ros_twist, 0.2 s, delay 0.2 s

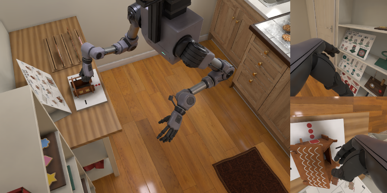R 427 -362 177, 56 -45 -70, -8 81 -59, 20, tips 15 30 125, 22 64 126, 5 65 126, -11 40 66, -27 38 60. L 297 301 244, 63 -29 -72, -63 -73 -25, 96, tips 15 12 123, 26 -105 124, 5 -106 125, -16 -106 122, -40 -102 103. Base. Camera 738 749 1425, -35 -47 -81, -79 61 -1

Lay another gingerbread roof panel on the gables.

right_twist: {linear: {x: -0.027, y: 0.026, z: 0.012}, angular: {x: 0.48, y: 0.06, z: 0.52}}
right_gripper: {position: 0.021}
right_thumb: {thumb_x: 0.000, thumb_y: 0.000, thumb_z: 0.000}
right_index: {index_x: 0.000, index_y: 0.000, index_z: 0.000}
right_middle: {middle_x: 0.000, middle_y: 0.000, middle_z: 0.000}
right_ring: {ring_x: 0.000, ring_y: 0.000, ring_z: 0.000}
right_little: {little_x: 0.000, little_y: 0.000, little_z: 0.000}
left_twist: {linear: {x: 0.000, y: 0.000, z: 0.000}, angular: {x: 0.00, y: 0.00, z: 0.00}}
left_gripper: {position: 0.096}
left_thumb: {thumb_x: 0.000, thumb_y: 0.000, thumb_z: 0.000}
left_index: {index_x: 0.000, index_y: 0.000, index_z: 0.000}
left_middle: {middle_x: 0.000, middle_y: 0.000, middle_z: 0.000}
left_ring: {ring_x: 0.000, ring_y: 0.000, ring_z: 0.000}
left_little: {little_x: 0.000, little_y: 0.000, little_z: 0.000}
cmd_vel: {linear: {x: 0.000, y: 0.000}, angular: {z: 0.00}}
